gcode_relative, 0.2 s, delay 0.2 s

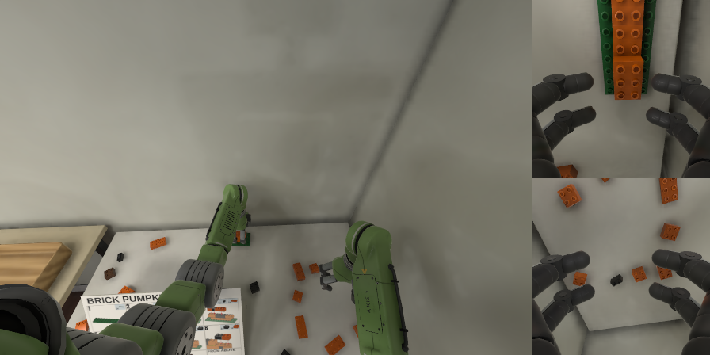R 382 -182 939, 0 0 -100, 0 100 0, 55, tips 18 -35 135, 18 35 135, -18 35 135, -18 -35 135. L 595 183 805, 1 0 -100, 100 8 1, 50, tips 19 33 133, 18 -32 133, -18 -33 133, -18 33 134. Base. Camera 117 11 1613, 72 9 -69, 13 -99 0

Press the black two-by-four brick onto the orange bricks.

T1 G91 G1 X-0.5 Y-0.3 Z0.1 A0.0 B0.0 C0.0 S55.0
T2 G91 G1 X-39.0 Y-33.1 Z20.4 A0.4 B-0.1 C-14.0 S54.9
